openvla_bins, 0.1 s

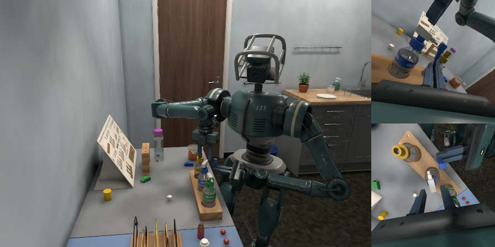R 87 151 1214, 0 95 32, 92 13 -38, 36. L 151 217 1285, -92 -13 37, 36 -68 64, 4. Base. Camera 753, 1 -94 -33

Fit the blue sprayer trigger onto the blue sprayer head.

128 128 128 128 128 128 82 121 127 132 128 128 128 0 128 128 128
